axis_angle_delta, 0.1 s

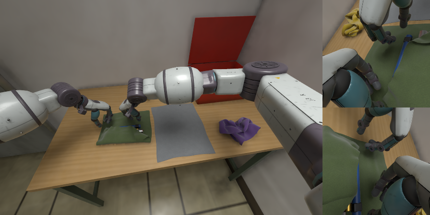R 694 33 870, 4 -27 -96, 65 74 -18, 28, tips 21 34 153, 30 82 154, 5 83 154. L 703 210 863, -13 14 -98, -67 72 19, 26, tips 21 -35 153, 30 -82 155, 6 -81 155. Base. Head -12 45. Camera 206 -17 1420, 69 -15 -71, -21 -98 0

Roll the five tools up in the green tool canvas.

right position: 0.8 -0.7 1.4; rotation: 0.68 0.02 -0.74 6.1; gripper: 3.4; thumb: 0.0 -0.4 0.0; index: 0.0 0.2 0.0; middle: 0.0 0.2 0.0
left position: 0.8 0.4 1.4; rotation: -0.48 -0.51 0.72 4.2; gripper: 3.1; thumb: 0.0 0.2 0.0; index: 0.0 -0.2 0.0; middle: 0.0 -0.2 0.0
base: 0.0 0.0 0.0
